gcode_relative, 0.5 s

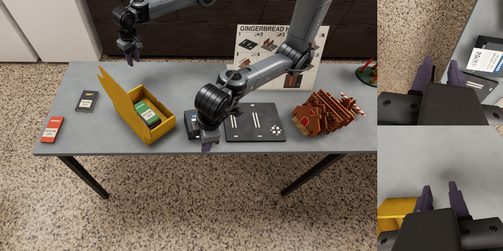R 403 -210 991, 0 0 -100, -90 -44 0, 30. L 316 345 1066, 0 0 -100, -24 -97 0, 30. Base. Camera 516 624 1678, -25 -49 -83, -91 40 3

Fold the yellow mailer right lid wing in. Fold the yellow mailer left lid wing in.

T1 G91 G1 X21.2 Y8.0 Z6.1 A0.0 B0.0 C20.7 S30.3
T2 G91 G1 X15.7 Y-9.9 Z-3.3 A-0.2 B0.0 C-7.1 S30.1
